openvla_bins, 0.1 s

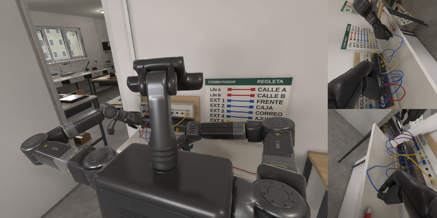R 125 233 908, 35 77 53, -64 -22 74, 0, tips 15 38 125, 17 51 125, 6 45 63, -10 43 56, -22 42 51. L -144 106 964, 12 47 87, -99 7 10, 9, tips 15 -30 124, 15 -64 125, 7 -44 75, -10 -40 66, -21 -39 60. Base. Camera 1456, -10 -93 -36

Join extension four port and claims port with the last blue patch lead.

128 129 129 128 128 128 0 128 128 128 128 128 128 128 128 128 128 128 128 128 128 128 128 128 128 128 128 128 24 128 128 128 128 128 128 128 128 128 128 128 128 128 128 128 128 128 128
